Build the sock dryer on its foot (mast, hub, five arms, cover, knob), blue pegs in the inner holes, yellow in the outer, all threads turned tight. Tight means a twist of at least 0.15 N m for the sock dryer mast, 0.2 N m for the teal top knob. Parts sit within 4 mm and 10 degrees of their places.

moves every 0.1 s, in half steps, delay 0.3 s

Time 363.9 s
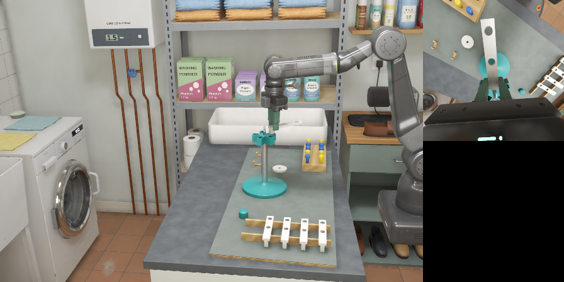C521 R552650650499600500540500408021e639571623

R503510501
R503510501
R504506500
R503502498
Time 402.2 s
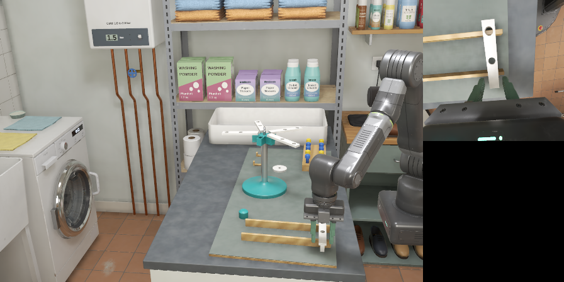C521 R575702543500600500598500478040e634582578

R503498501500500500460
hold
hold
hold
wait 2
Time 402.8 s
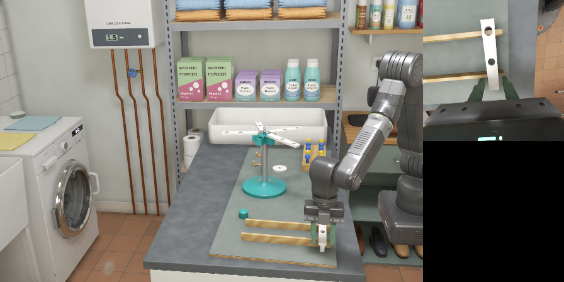C521 R575703543500600500598500478040e634582578

R501484502
R501458502
R498426508500492500500
R494398520500480500500
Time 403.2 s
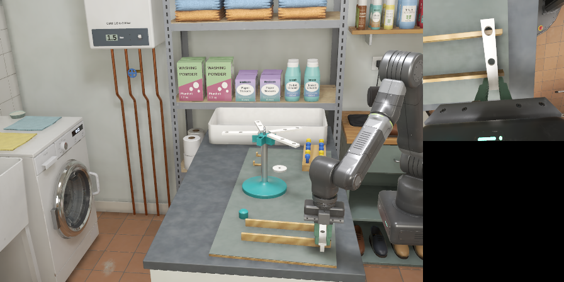C521 R575703543501600500598500478021e634582578

R486390542500460500500
R476400569501436502500
R470410584501418502500
R467414591500412500500
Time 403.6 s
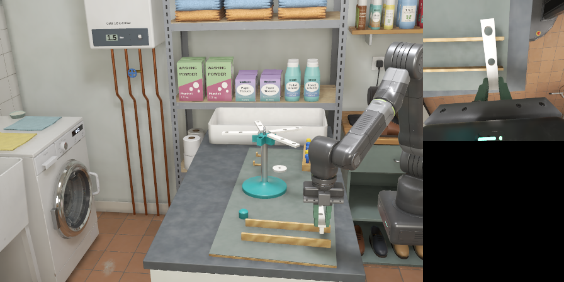C521 R574685546500600500599500489021e640577584

R464420595502410499500
R463430600503408501500
R461442604503408501500
R459452610502408499500
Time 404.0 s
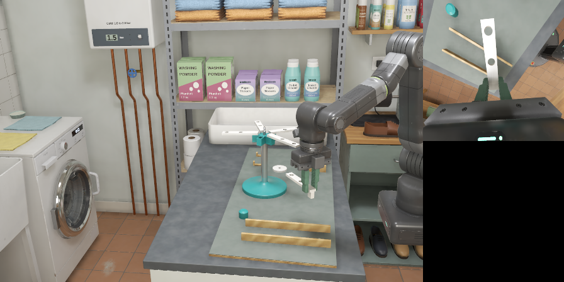C521 R567666563500600499588500547021e645571596

R457462613502408499500
R456468616501410502500
R456470616501410502500
R459470617503410501500
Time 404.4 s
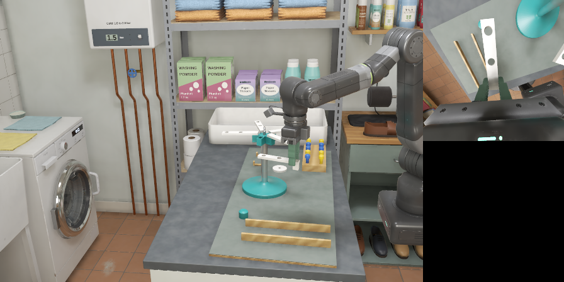C521 R559655583500600500547500588021e645570604

R458470615503410501500
R456468616501410502500
R457472613501410502500
R459478610503412501500
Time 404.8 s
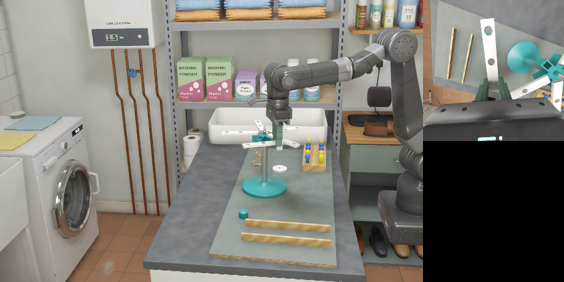C521 R549648611500600500474500597021e640571611

R470496584503432501500
R484522547500464500500
R497528514500486500500
R503516501
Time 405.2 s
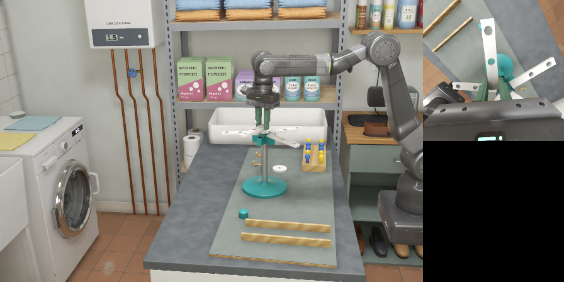C521 R540643632500600500425500567021e631574618

hold
hold
hold
hold
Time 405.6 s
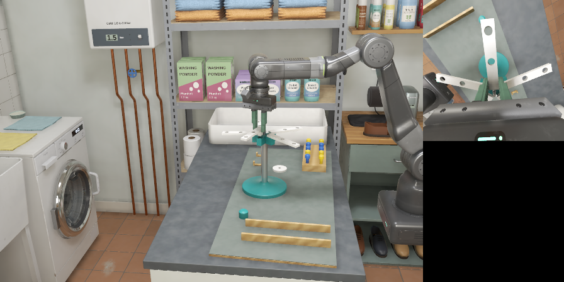C521 R538647638500600500415500553021e628576620

hold
R502500496
hold
hold
R503498501
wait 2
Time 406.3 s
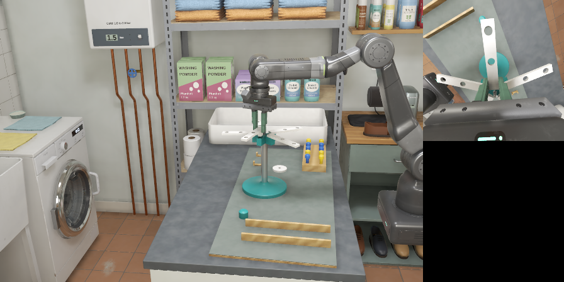C521 R538647638500600500415500553021e628576620

R502500499
R502502499
R502506499
R503508501
R503510501
R501510502
R502510499
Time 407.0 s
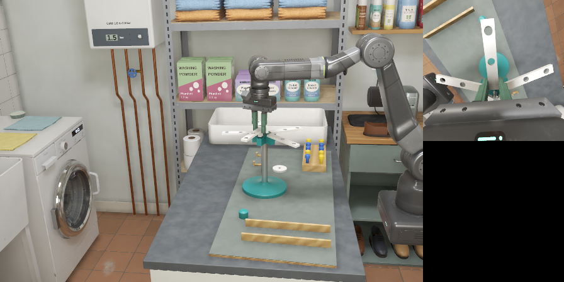C521 R538648638500600500415500553021e628576620

R502510499
R503510501
R503510501
R502510499
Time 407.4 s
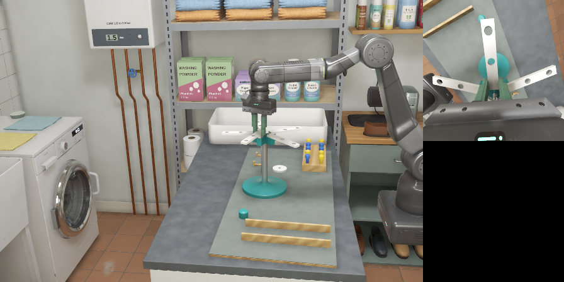C521 R538651638500600500415500553021e627576620

R502510499
R503508501
hold
hold
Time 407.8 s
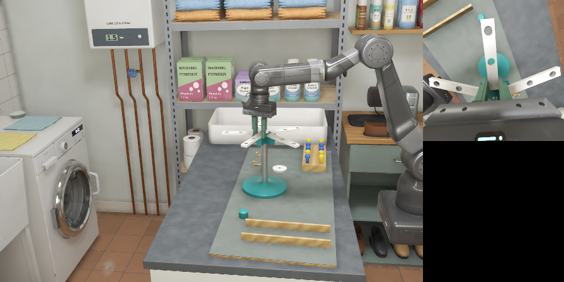C521 R538653638500600500415500553021e627576620

hold
R502498499498500501516
hold
hold
hold
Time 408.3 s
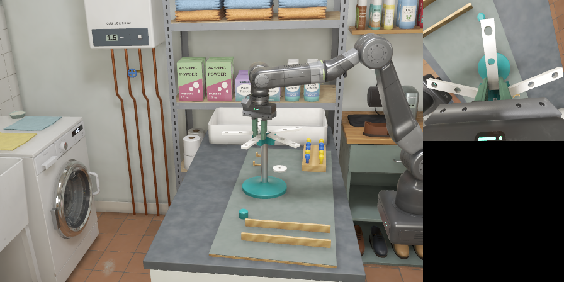C521 R538655638500600500415500553021e627576620

hold
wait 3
R503472501500500500537
R507446507
R526442543499504503500
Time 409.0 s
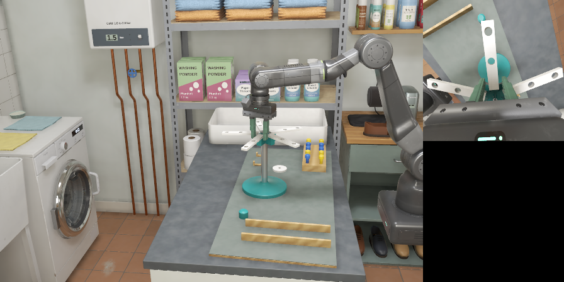C521 R538654638500600499415500553037e627576620

R546458582497508502500
R557470608495512503500
R559484611495512503500
R559504607497512502500
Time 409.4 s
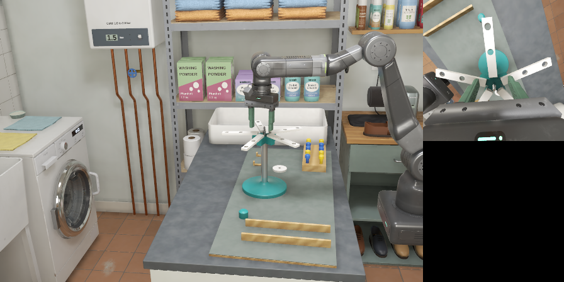C521 R541645644498600499416499555073e630575621

R555528600497514502500
R545562580496514505500
R535590561496512505500
R527608547498512504500
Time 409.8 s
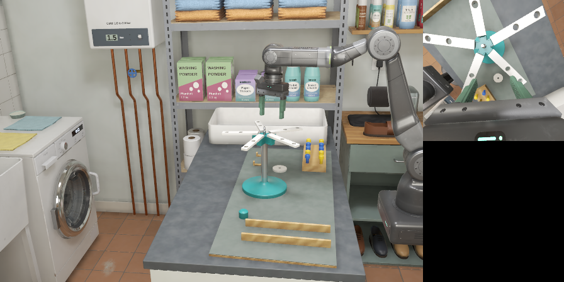C521 R553644667496600495422500562074e637572629

R522616540498512504500
R519618535498512504500
R518616533498510504500
R515614524498508504500
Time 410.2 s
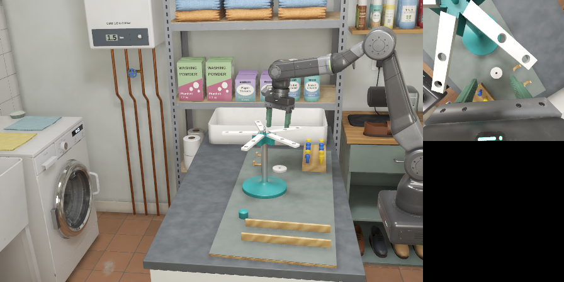C521 R560664680492599492428500569074e637573635

R510608513
R505584504500502500500
R503556501
R503528498
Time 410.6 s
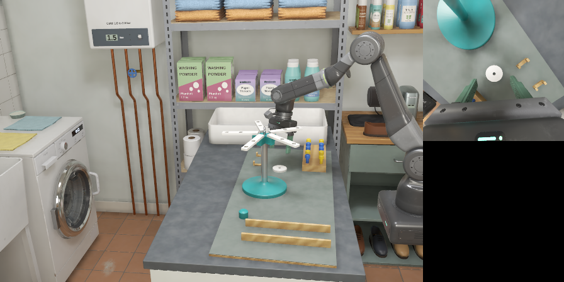C521 R563690687489599490433500574074e630578643

hold
hold
hold
hold
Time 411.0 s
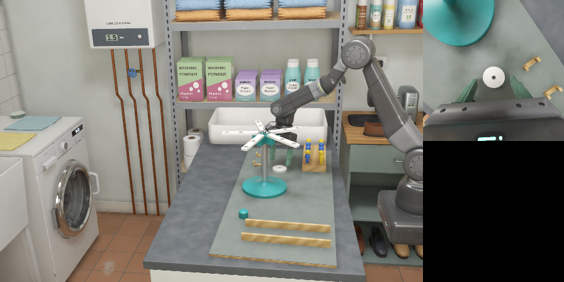C521 R563700687490599490433500574074e624582647

hold
R500514500
R500530500
R499536498
R501528497
R503516498
hold
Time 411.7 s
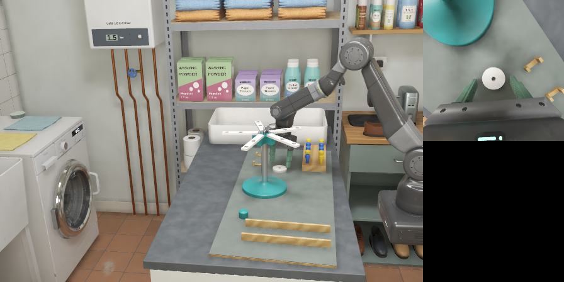C521 R563704687490599490433500574074e622584647

hold
hold
hold
R502498499500500500460
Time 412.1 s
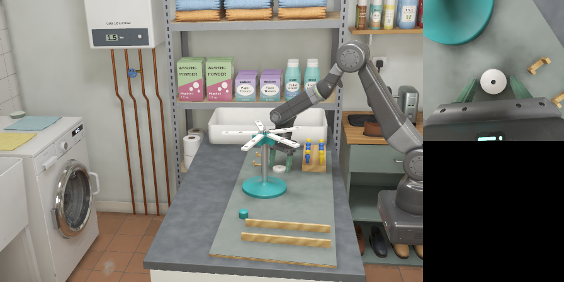C521 R563708687490599490433500575074e620585648

R502498499500500500460
R502498499500500500460
R501498497500500500460
R501498497501500502490
R502498499501500502490
R502494499500500500490
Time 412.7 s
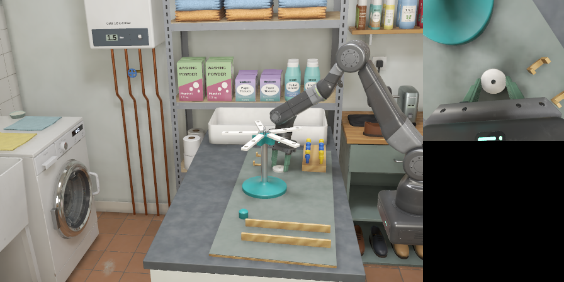C521 R563708687490599490433500574053e620585648

R502472499
R501444497500498500500
R500412493500488500500
R497388488500478500500
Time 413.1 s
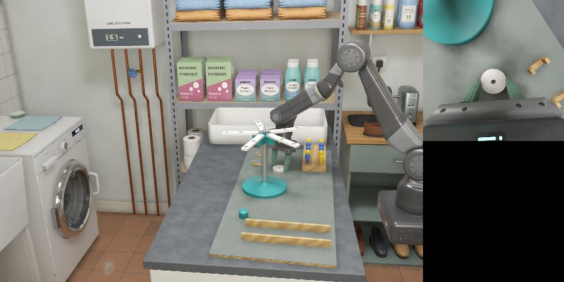C521 R563708687489599491433500575052e620585648

R496378486500472500500
R495378484500468500500
R495378484500468500500
R494378483500468500500
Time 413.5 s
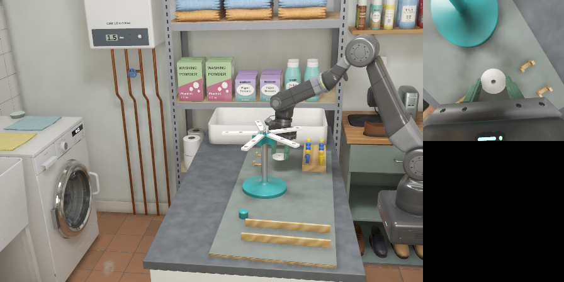C521 R563690686490599490427500569052e628579644

R491380475500466500500
R486386462500464500500
R472406440500462500500
R461430418500462500500
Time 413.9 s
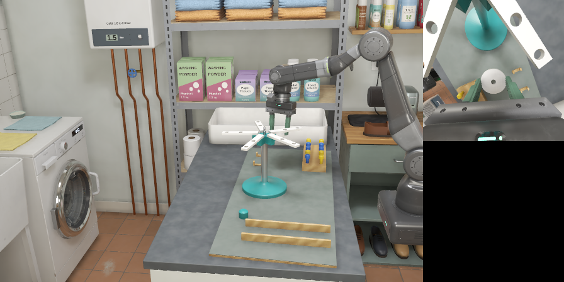C521 R561667683492599488415500552052e636574638

R453454400499464498500
R448470393499468498500
R449484395498470501500
R456492405498472501500
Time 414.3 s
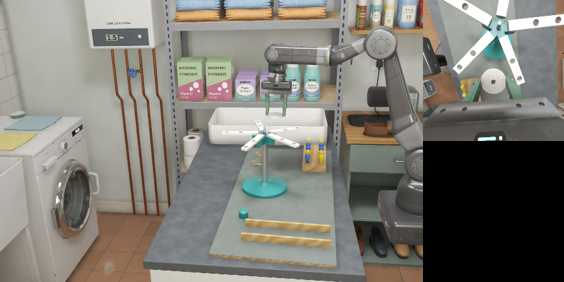C521 R555644671496599487403499524052e637572633

R472512440498482501500
R490530476
R501524497
R503508501
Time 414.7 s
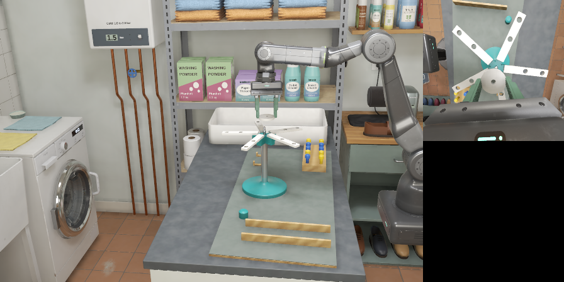C521 R545639649500599486400500501052e632574626

hold
hold
hold
R503500501500498500500
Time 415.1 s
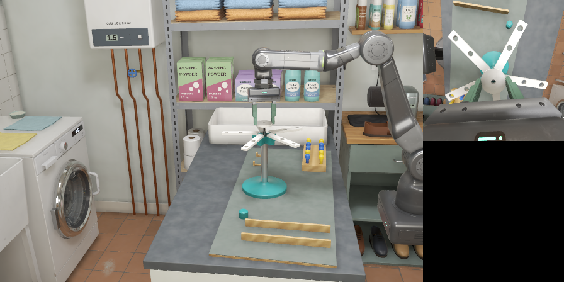C521 R543644646500599485400500498052e631575626

R502502499
R502506499
R502508499
R503510501
R503510501
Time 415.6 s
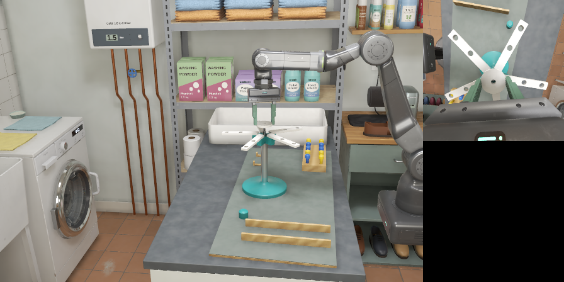C521 R543644646500599485400500497052e630575626

R503510501
R502510499
R503510498
R503510498
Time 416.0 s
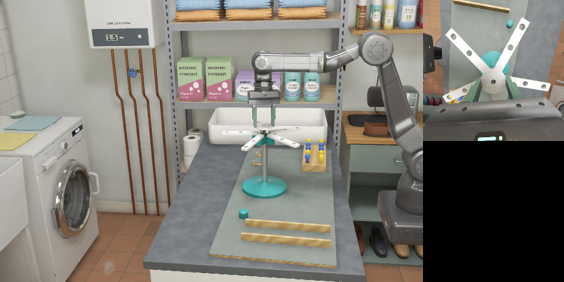C521 R543647646500599485400500497052e630575626

R502510499
R502510499
R503508501
R502506499
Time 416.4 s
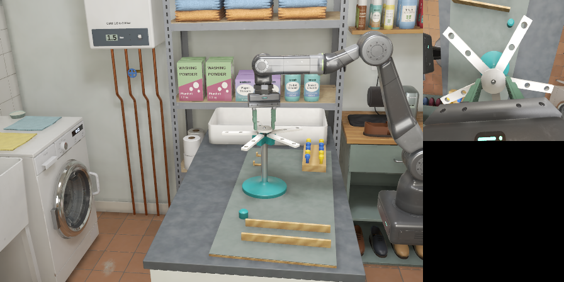C521 R543649646500599485400500497052e630575626

hold
hold
R502500499500500500518
hold
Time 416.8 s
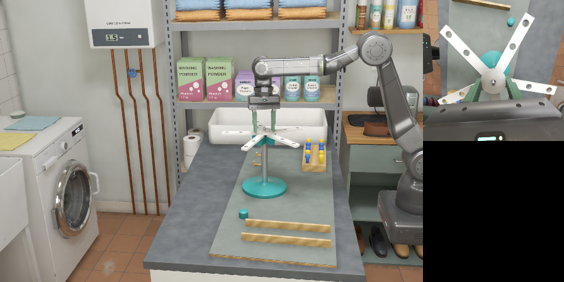C521 R543651646500599485400500497052e629575626

hold
hold
R503486501
R503462501
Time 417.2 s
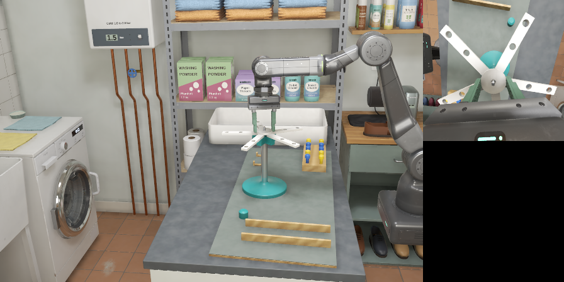C521 R543651646501599486400500497065e629575626

R498440489501498502500
R488430465501490502500
R475444436503480501500
R463478410504472500500
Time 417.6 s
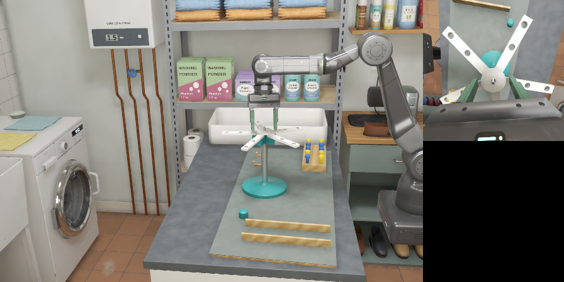C521 R543648646501599486400500497070e630575626

R458506394504468500500
R455516389506466501500
R456520391507466503500
R458530394505464504500
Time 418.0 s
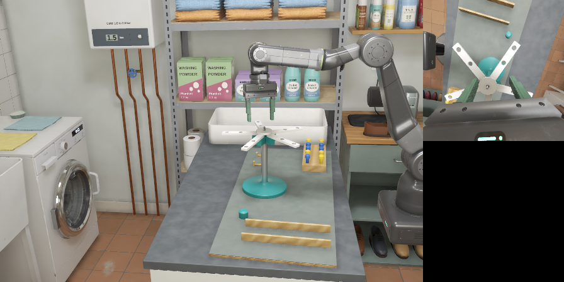C521 R538637634502599488401500484070e627576621

R461550406504464502500
R468576426505462504500
R475596445505462504500
R487608463505464504500
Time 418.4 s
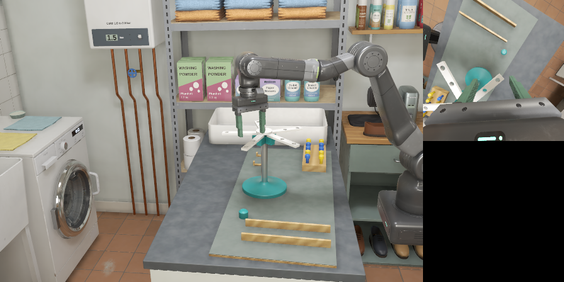C521 R528642610503600493409500459070e619581611

R491616477503468505500
R493618481503470505500
R493614485502474503500
R496610490502482503500
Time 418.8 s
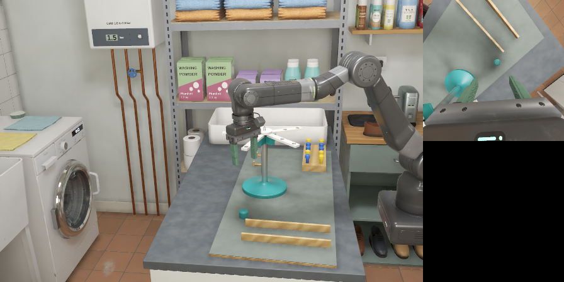C521 R522662597503600498424501436070e612587603

R500596496501490502500
R502570499
R503542501
R503518501
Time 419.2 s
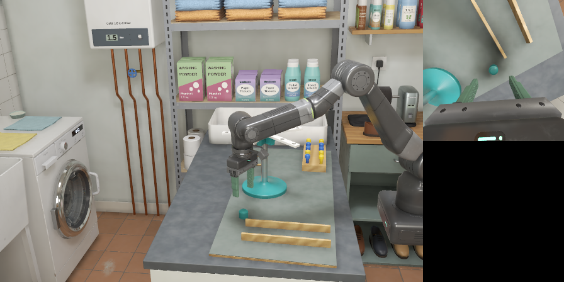C521 R520687594500600500437500422070e606593600

hold
hold
hold
hold
